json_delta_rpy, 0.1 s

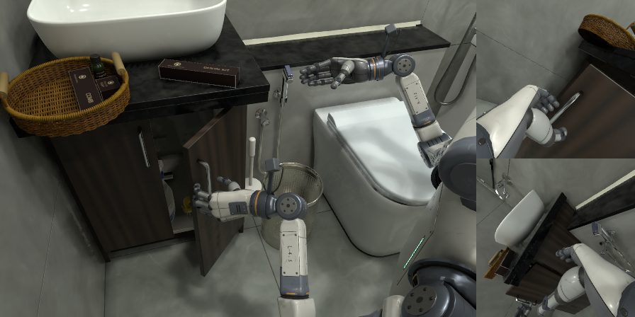R 431 -327 695, 43 89 -15, 88 -45 -16, 96, tips 15 -12 123, 21 106 124, 4 106 125, -13 107 122, -28 104 102. L 554 29 541, 82 -46 -33, -49 -87 -1, 44, tips 15 -17 124, 21 -76 125, 4 -76 125, -13 -77 121, -28 -79 109. Camera 206 490 1165, 37 -63 -68, -86 -50 0

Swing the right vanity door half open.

{"left": {"grip": 0.46}}
